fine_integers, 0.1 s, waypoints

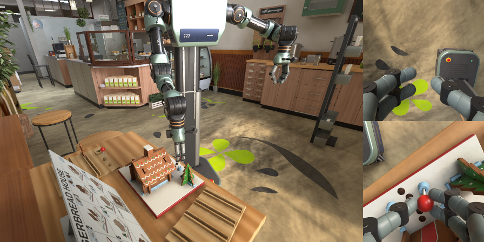R 535 -242 87, 3 1 -100, 100 -8 3, 12, tips 0 -15 145, 12 14 146, -12 14 146. L 351 381 332, 0 0 -100, -1 -100 0, 17, tips 0 18 146, 12 -17 147, -12 -17 146. Base. Camera 1146 -394 546, -88 24 -42, 27 96 -2
53485,-24167,8699,22960,21237,547,1244,0,-1517,14476,1152,1434,14647,-1151,1442,14614,35055,38061,33176,31390,-88,1,1747,0,1771,14557,1152,-1686,14657,-1151,-1687,14634,0,0,0

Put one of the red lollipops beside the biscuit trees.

53476,-24244,8642,22967,21244,538,2056,0,-2116,14475,1152,1734,14546,-1151,1742,14514,35029,38039,33207,31378,-83,58,1809,0,1872,14555,1152,-1661,14649,-1151,-1795,14634,-3,-4,0
